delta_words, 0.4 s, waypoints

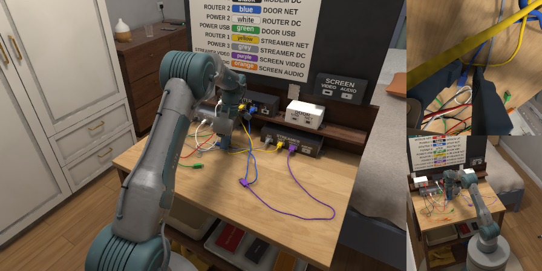R 53 630 851, -14 97 -20, -27 -23 -93, 27. Base. Camera 645, -3 56 83, 100 5 0

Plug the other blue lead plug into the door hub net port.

R right 3 down 2 near 2 tipnear 1 cw 1 open 1 B499500500
